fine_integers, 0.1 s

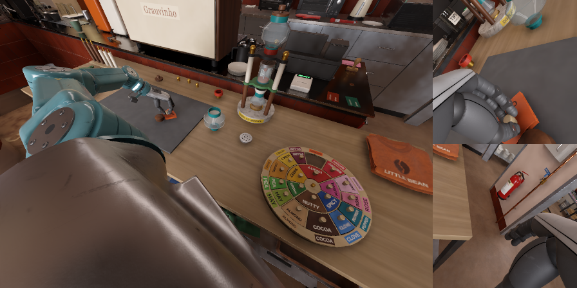R 328 -460 202, 0 0 -100, 94 -34 0, 96, tips 15 -12 123, 21 106 124, 4 106 125. L 281 692 37, 0 0 -100, -96 29 0, 8, tips 15 -35 124, 24 -57 125, 6 -59 125. Base. Head 52 52. Camera 113 59 523, 39 49 -78, 78 -62 0
32767,-45954,20236,-25724,-18011,35,9600,1509,-1207,12306,2118,10571,12422,407,10638,12531,28141,69191,3687,18753,-25199,-42,764,1546,-3533,12421,2406,-5714,12510,628,-5880,12507,0,0,0,9017,9006

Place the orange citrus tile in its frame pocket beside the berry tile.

32761,-45964,20234,-25724,-18011,33,9600,1500,-1198,12309,2123,10560,12426,403,10630,12534,28140,69190,5287,18751,-25192,-41,0,1611,-3997,12306,2309,-5422,12412,621,-5683,12445,-6,15,-1,9015,9007
